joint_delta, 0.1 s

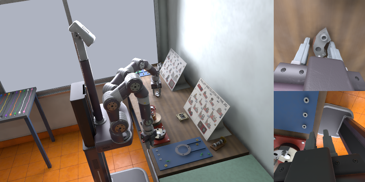R joints 0 -7 52 131 -2 4 69, 230 -189 92, -1 0 -100, -92 -39 1, 21. L joints 37 68 3 67 0 42 43, 478 500 20, 0 1 -100, 98 -19 0, 46. Torso joints 696. Base. Camera 43 -1240 1188, 12 84 -53, 97 -21 -11

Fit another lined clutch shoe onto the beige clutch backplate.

L500501500499500501500460 B500500500
